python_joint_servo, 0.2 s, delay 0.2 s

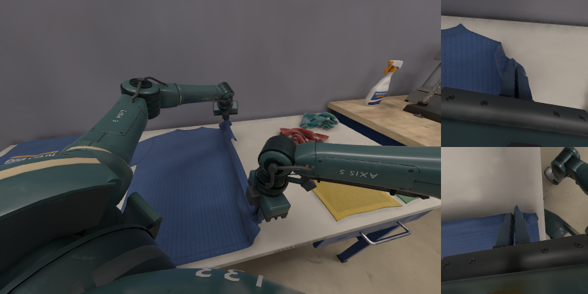R joints 102 -2 -103 98 -79 75 138, 330 94 897, -1 0 -100, -65 -76 1, 5. L joints 101 46 -113 62 -106 56 62, 677 453 942, 52 30 -80, 58 -81 7, 3. Torso joints 344. Base. Head 37 37. Camera 99 52 1285, 63 48 -60, 60 -80 0
right.servo_j([1.785, -0.041, -1.803, 1.718, -1.379, 1.305, 2.415])
right.gripper.move(0.005)
left.servo_j([1.760, 0.804, -1.973, 1.083, -1.855, 0.969, 1.080])
left.gripper.move(0.003)
torso.move(0.344)
base.move(0.000, 0.000, 0.000)
head.move(0.649, 0.649)

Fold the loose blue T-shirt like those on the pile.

right.servo_j([1.802, -0.118, -1.772, 1.720, -1.360, 1.313, 2.494])
right.gripper.move(0.007)
left.servo_j([1.825, 0.963, -1.972, 1.233, -1.871, 1.041, 1.122])
left.gripper.move(0.000)
